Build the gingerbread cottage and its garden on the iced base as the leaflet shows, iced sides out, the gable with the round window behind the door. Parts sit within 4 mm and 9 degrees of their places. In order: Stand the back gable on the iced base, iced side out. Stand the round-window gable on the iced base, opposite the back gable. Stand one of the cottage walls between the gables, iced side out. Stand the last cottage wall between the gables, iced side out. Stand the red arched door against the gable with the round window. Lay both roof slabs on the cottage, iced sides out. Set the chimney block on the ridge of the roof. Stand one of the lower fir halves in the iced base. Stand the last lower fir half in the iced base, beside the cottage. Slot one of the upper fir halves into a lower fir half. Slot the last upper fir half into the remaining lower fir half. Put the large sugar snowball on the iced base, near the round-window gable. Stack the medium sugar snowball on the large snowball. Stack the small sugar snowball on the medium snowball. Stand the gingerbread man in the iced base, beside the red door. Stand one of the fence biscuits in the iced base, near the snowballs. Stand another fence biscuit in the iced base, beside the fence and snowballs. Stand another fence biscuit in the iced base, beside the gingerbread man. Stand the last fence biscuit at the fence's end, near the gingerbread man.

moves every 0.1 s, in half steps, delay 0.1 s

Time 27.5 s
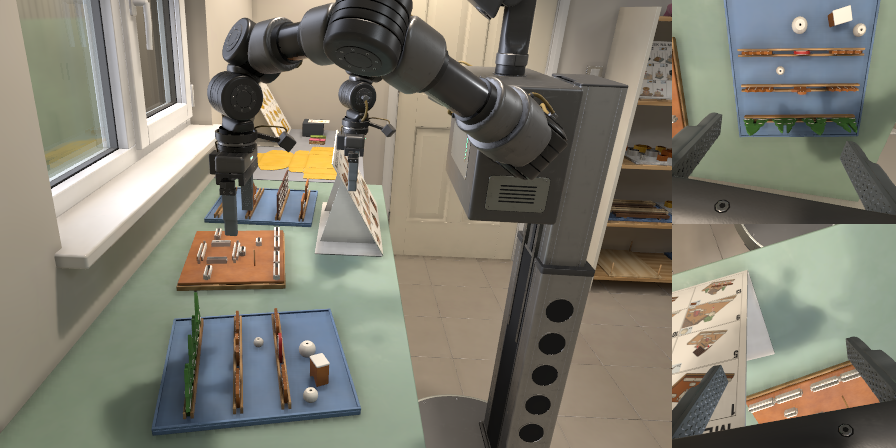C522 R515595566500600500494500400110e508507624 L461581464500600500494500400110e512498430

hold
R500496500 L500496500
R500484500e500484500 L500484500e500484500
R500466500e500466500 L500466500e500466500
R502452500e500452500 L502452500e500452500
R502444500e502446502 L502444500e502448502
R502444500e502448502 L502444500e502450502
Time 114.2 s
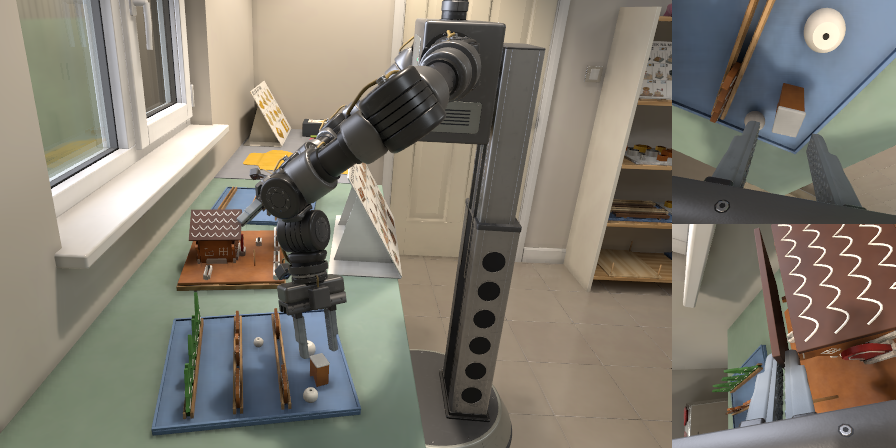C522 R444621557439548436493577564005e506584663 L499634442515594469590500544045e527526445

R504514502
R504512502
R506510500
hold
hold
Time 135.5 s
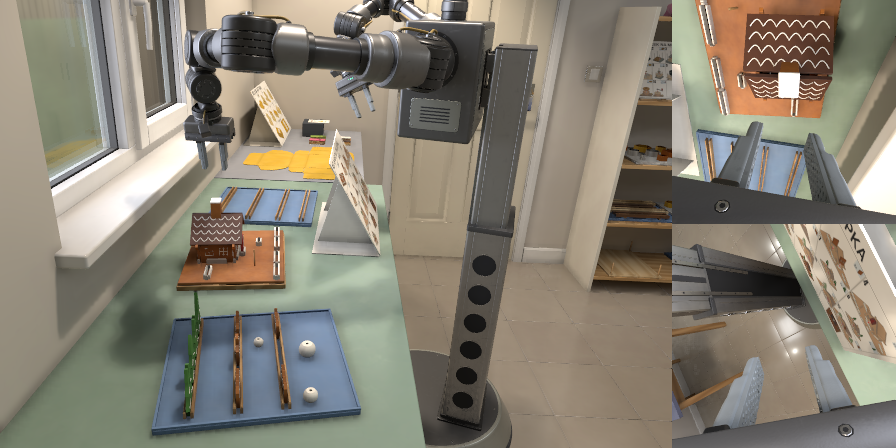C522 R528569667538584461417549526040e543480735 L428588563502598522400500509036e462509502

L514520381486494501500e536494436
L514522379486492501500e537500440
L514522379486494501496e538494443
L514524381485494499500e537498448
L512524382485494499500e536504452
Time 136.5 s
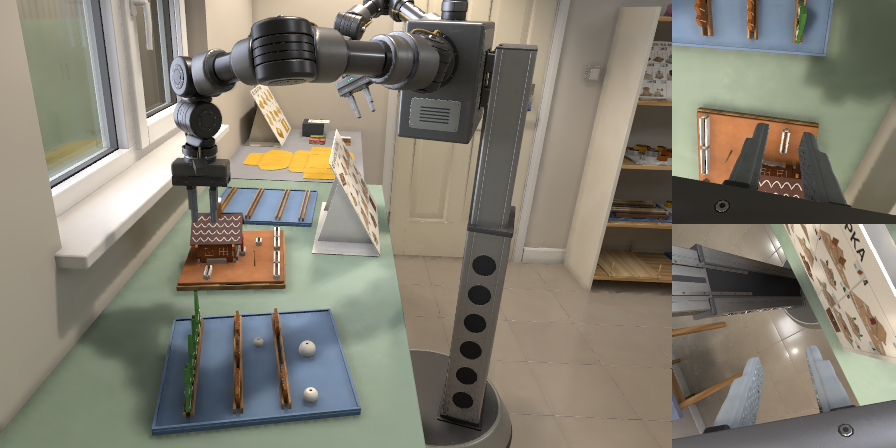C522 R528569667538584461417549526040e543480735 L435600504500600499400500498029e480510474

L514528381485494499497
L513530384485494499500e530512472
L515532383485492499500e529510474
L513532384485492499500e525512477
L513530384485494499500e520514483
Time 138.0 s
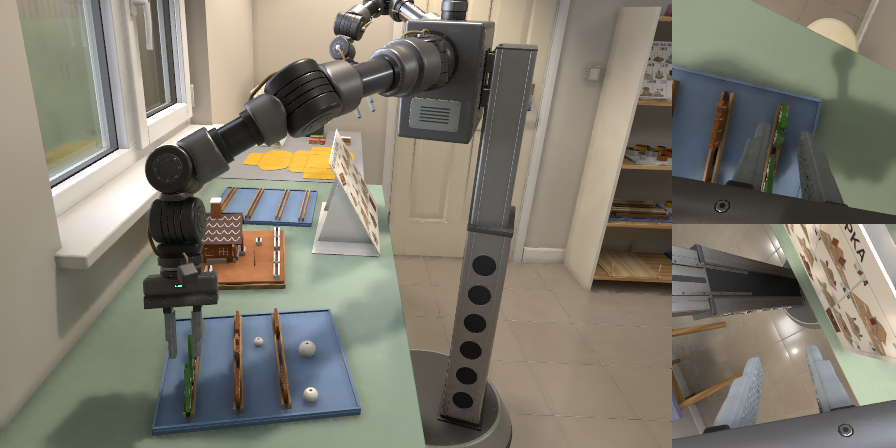C522 R528569666538584461417549526040e543480735 L445625423507594467402500482026e489527466

L500500500498500500500
hold
L500500500
L500508500
L500524502
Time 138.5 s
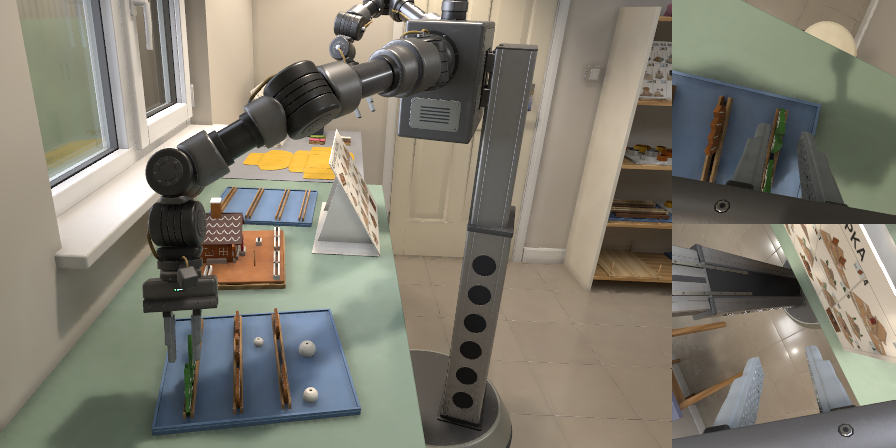C522 R528569667538584461417549526040e543480735 L445625422506594466402500482026e488528467

L503540503
L502550501
L500548502
L500534500
L498520500
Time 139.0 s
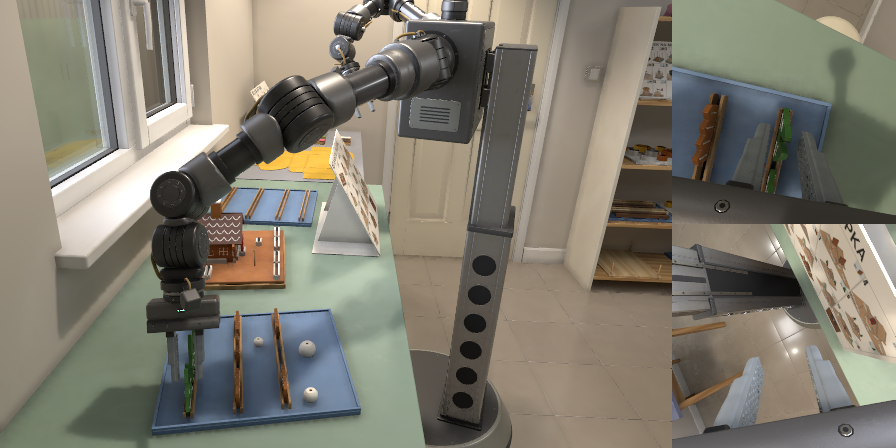C522 R528569667538584461417549526040e543480735 L445636423507594466402500482026e486534470

hold
hold
hold
L500500500500502500474
hold
L502498500500500500500
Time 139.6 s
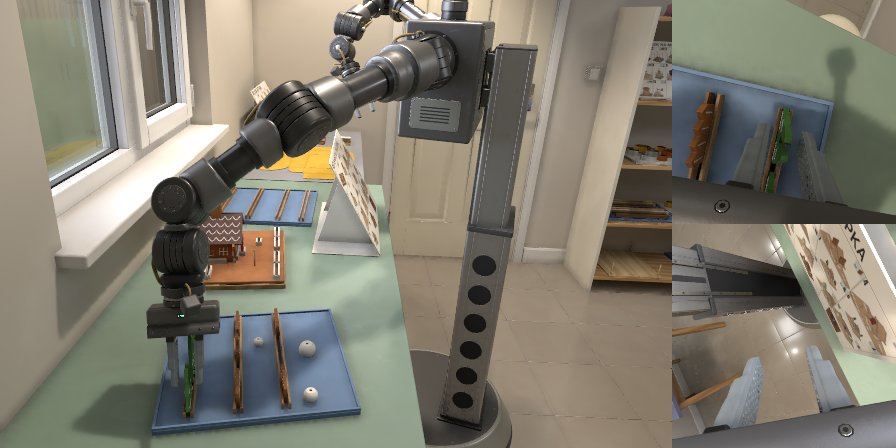C522 R528569667538584461417549526040e543480735 L445637423506594466402500482026e485537471

L502498501
hold
hold
L500500500
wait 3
L500476500
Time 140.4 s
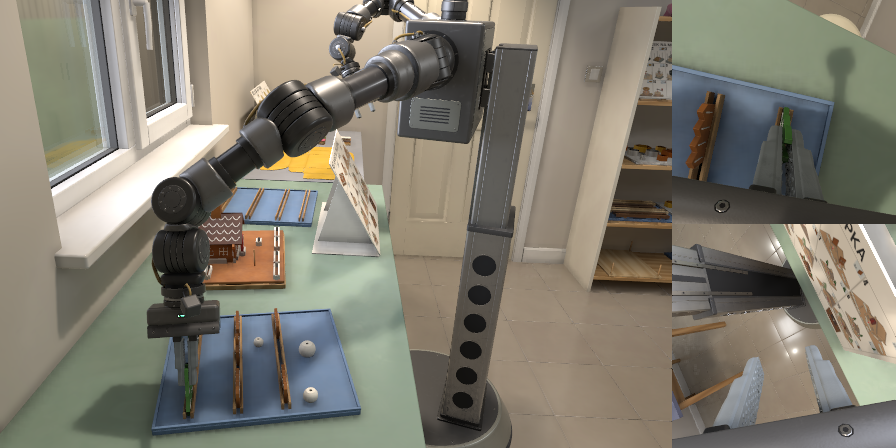C522 R528569667538584461417549526040e543480735 L445637423506594466402500482006e485536471

L500450502
L500418508
L500402516
L497394530500500500500
L493400547
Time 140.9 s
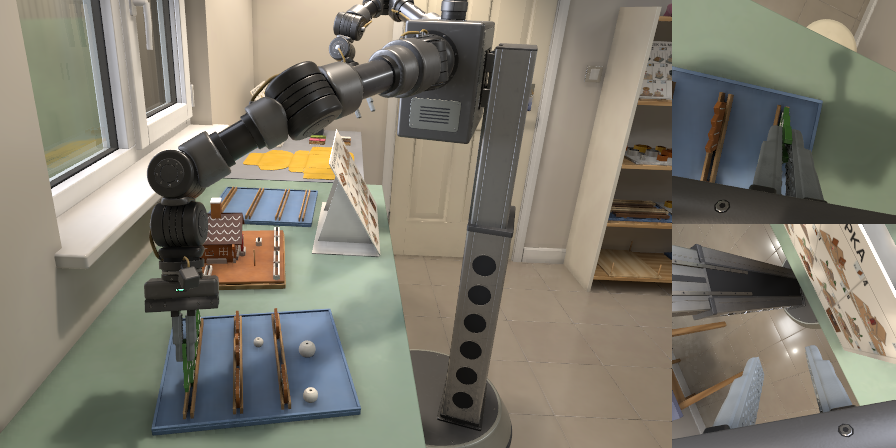C522 R528569666538584462417549526040e543480735 L445623424506594466402500483006e490526465

L488420571500502500500
L485446590
Re500502500 L482472605500502498500e479482515
L480488614
L481498616500502498500
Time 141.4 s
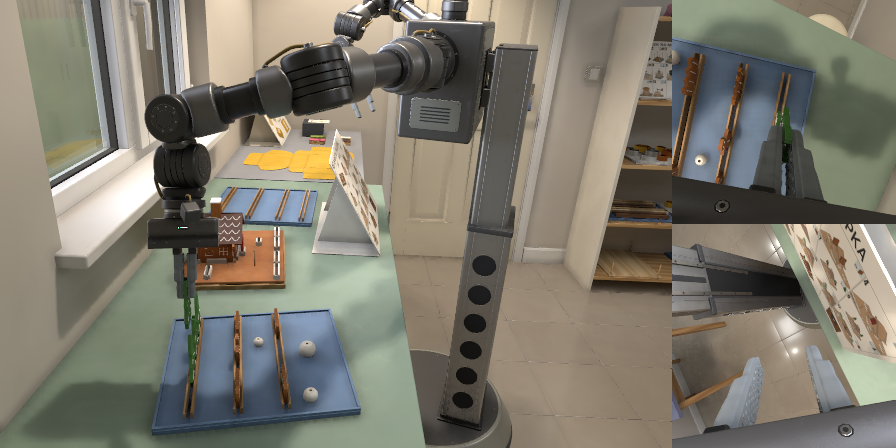C522 R528569666538584462417549526040e543481735 L442606442505594466401499484006e494519462

L483502615501502498500e458490537
L483502615502502500500e449484545
L481502616502502500500e446482550
L483506615e444484557
L483514615500502500500e441494564
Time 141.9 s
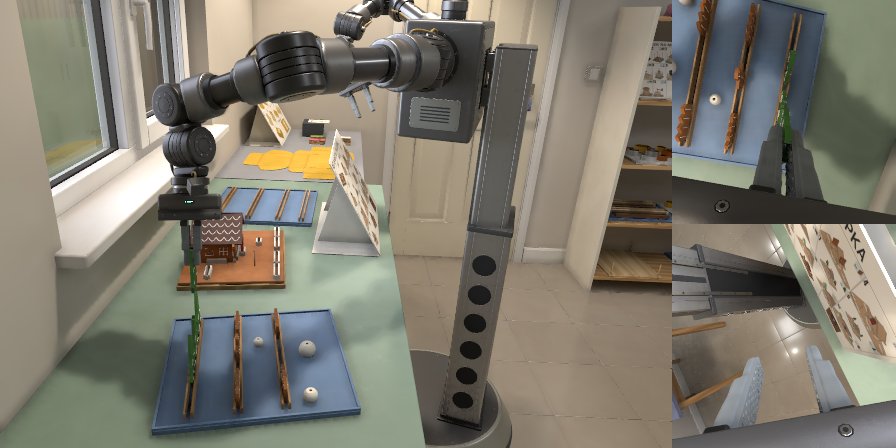C522 R528569666538584462417549526040e543480735 L437606470505594466401500486006e482515471

L482520613500502500500e442494568
L482528611502504500500e442496576
L483536607e445504579
L484540605500502500500e448516585
L484542605500502500500
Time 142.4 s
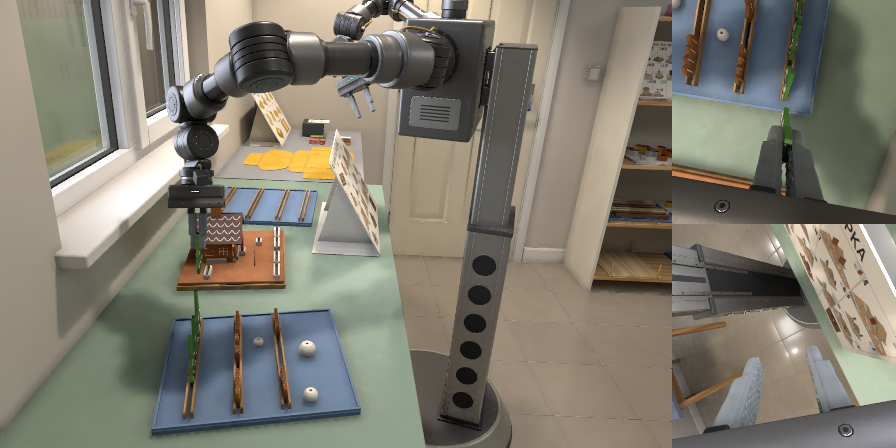C522 R528569667538584462417549526040e542480735 L433611498504594466401500488006e468514489

L482544605
L482546605502502500500
L485546598500502500500
L487542583500502500500
L491532564
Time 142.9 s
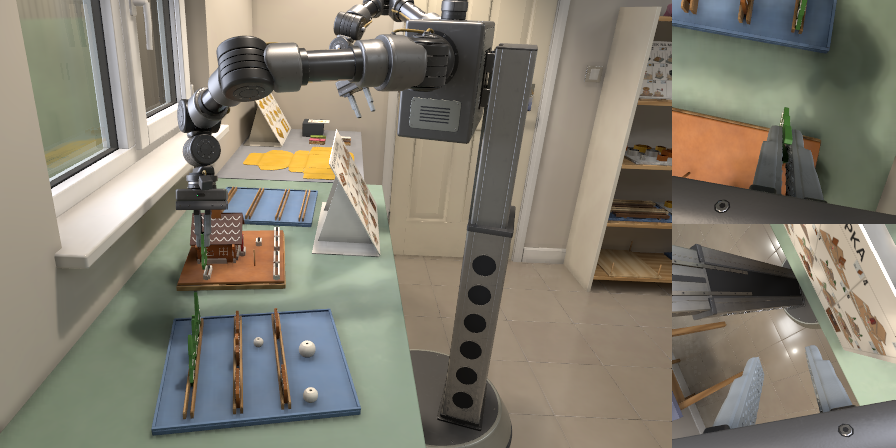C522 R528569667538584462417549526040e543481735 L429623524504594465401500489006e458522511

L494518534
L499506513
hold
hold
hold
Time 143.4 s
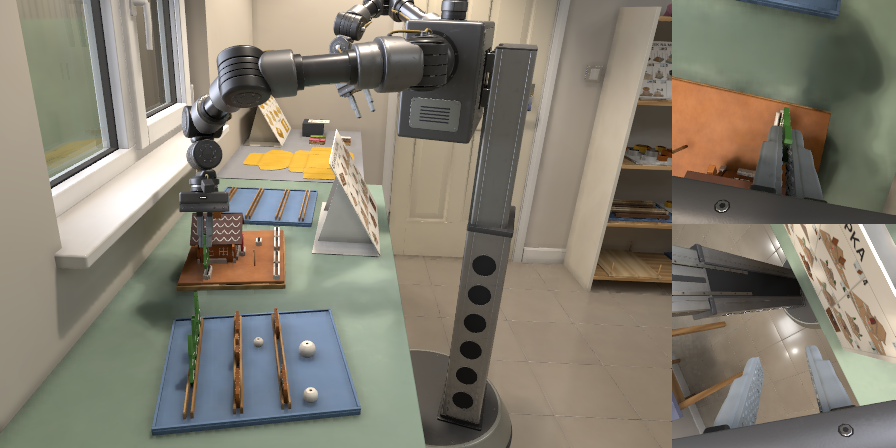C522 R528569667538584461417549526040e543481735 L427627532504594466401500490006e456526520

L500508502
L500516502
L500518502
L500514500
L500514500
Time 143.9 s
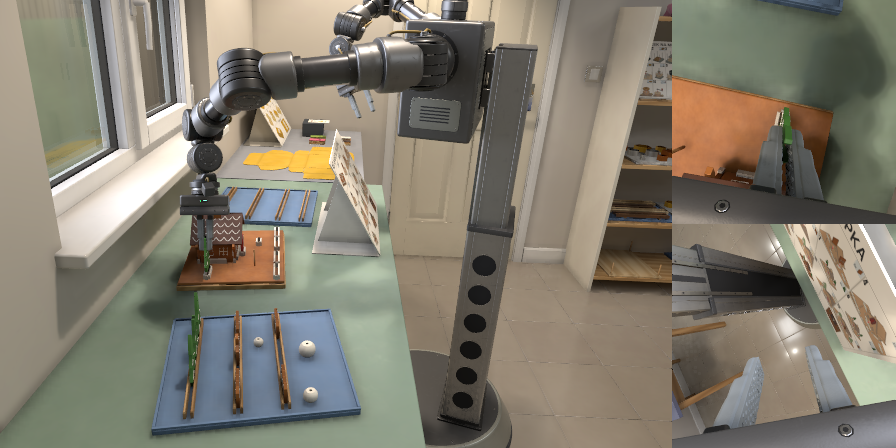C522 R528569667538584461417549526040e543481735 L427629533504594466401500490006e456528520

L500516500
L500518500
L500516500
L500512500
hold
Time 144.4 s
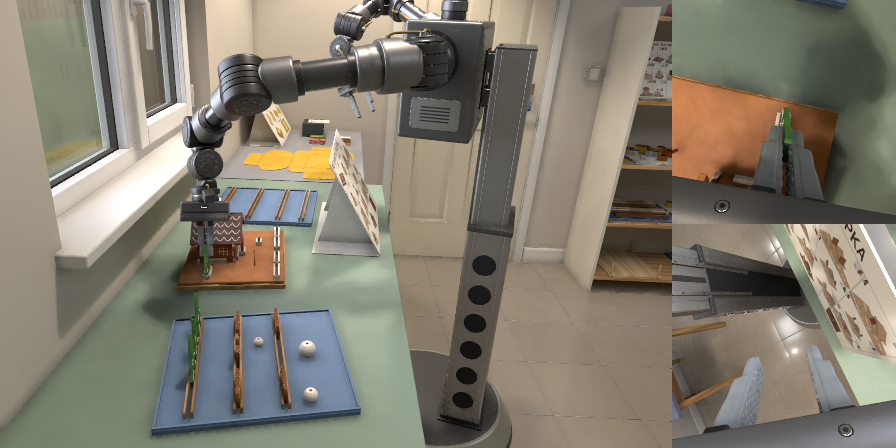C522 R528569667538584461417549526040e543481735 L427633533504594466401500490006e456531522

hold
hold
hold
L500502500502500500518
hold
hold
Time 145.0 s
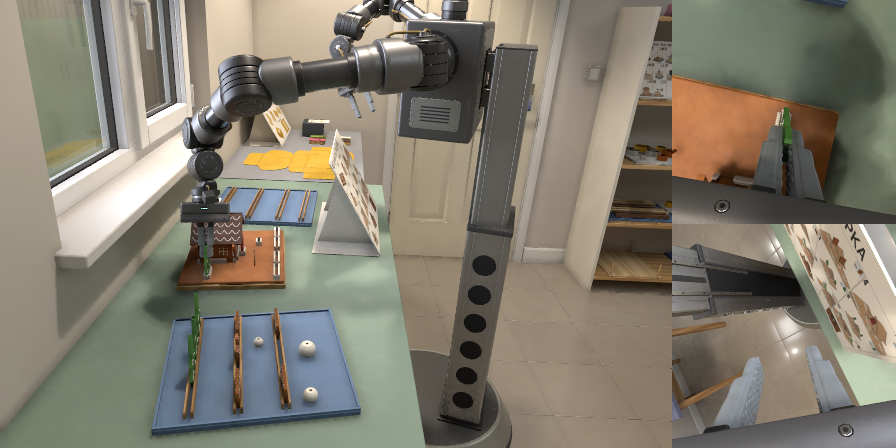C522 R528569667538584461417549526040e543481735 L427634533504594466401500490006e456531521

hold
hold
hold
L500490502
L500474508
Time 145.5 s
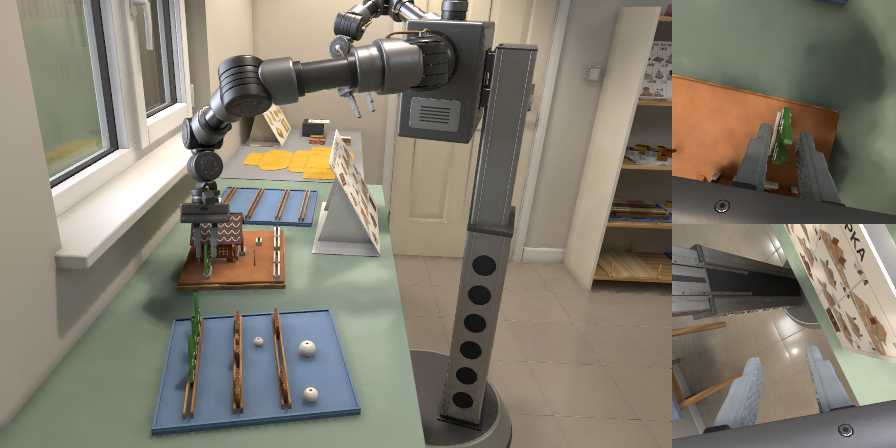C522 R528569667538584461417549526040e543481735 L427634533504594466401500490024e456531521

L498450517
L498426527e494444508
L501422506502500501500e497428488
Re500498500 L509438459506498501500e511436444
L514462414510498500500
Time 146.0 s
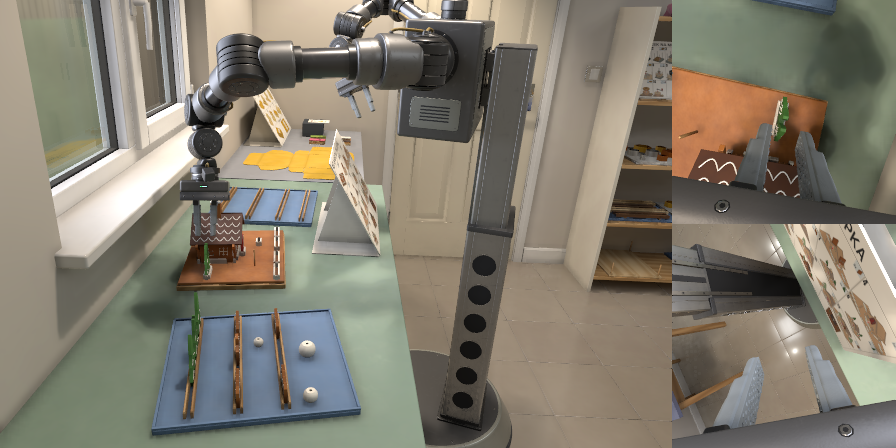C522 R528569667538584461417549526040e543480735 L427620535503594467401499490024e455521521

L516480395513498501500
L516490389515496501500
L517496391515496501500
L517500393513496501503
L516502395513498503500
